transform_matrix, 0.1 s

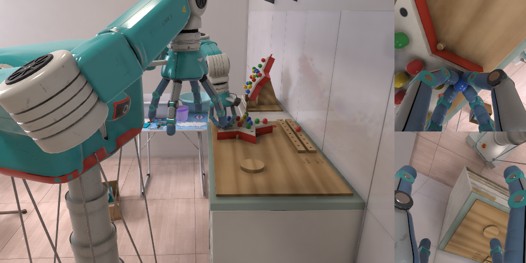R 393 -145 247, 0 0 -100, 1 100 0, 126, tips 0 -73 123, 72 0 123, 0 72 123, -72 0 123. L 348 337 60, 9 11 -99, 11 -99 -10, 12, tips 0 13 121, 12 0 121, 0 -12 121, -13 0 121. Base. Camera 603 -685 436, -31 88 -36, 95 32 -2
right matrix: -1.000 0.008 -0.001 0.393 0.008 1.000 0.000 -0.145 0.001 0.000 -1.000 0.247; gripper: 0.126; thumb: 0.000 -0.073 0.123; index: 0.072 0.000 0.123; middle: 0.000 0.072 0.123; ring: -0.072 0.000 0.123
left matrix: 0.990 0.114 0.085 0.348 0.105 -0.989 0.106 0.337 0.096 -0.096 -0.991 0.060; gripper: 0.012; thumb: 0.000 0.013 0.121; index: 0.012 0.000 0.121; middle: 0.000 -0.012 0.121; ring: -0.013 0.000 0.121
base: 0.000 0.000 0.000

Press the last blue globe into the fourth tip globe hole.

right matrix: -1.000 0.008 -0.001 0.394 0.008 1.000 0.000 -0.145 0.001 0.000 -1.000 0.247
left matrix: 0.990 0.114 0.084 0.348 0.105 -0.989 0.104 0.336 0.095 -0.095 -0.991 0.060; gripper: 0.000; thumb: 0.000 0.012 0.121; index: 0.011 0.000 0.121; middle: 0.000 -0.012 0.122; ring: -0.013 0.000 0.122
